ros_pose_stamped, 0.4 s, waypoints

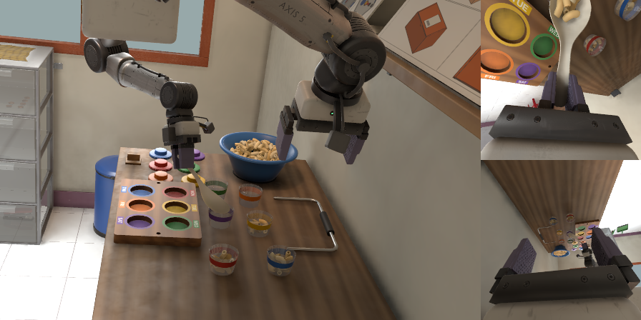R 255 -507 472, 2 31 -95, -100 7 0, 94. L 165 69 183, 9 -45 -89, 38 -81 44, 18. Base. Camera -78 -1245 775, 26 88 -39, 96 -23 13
right_pose: {position: {x: 0.2550, y: -0.5068, z: 0.4724}, orientation: {x: -0.673, y: 0.723, z: 0.108, w: 0.114}}
right_gripper: {position: 0.0940}
left_pose: {position: {x: 0.1650, y: 0.0687, z: 0.1831}, orientation: {x: 0.951, y: 0.202, z: -0.003, w: 0.234}}
left_gripper: {position: 0.0181}
base: {forward: 0.0000, left: 0.0000, turn_left: 0.000}

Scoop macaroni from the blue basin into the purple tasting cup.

right_pose: {position: {x: 0.2550, y: -0.5066, z: 0.4723}, orientation: {x: -0.673, y: 0.723, z: 0.108, w: 0.114}}
left_pose: {position: {x: 0.1958, y: 0.1044, z: 0.1944}, orientation: {x: 0.906, y: 0.223, z: -0.134, w: 0.332}}
left_gripper: {position: 0.0000}
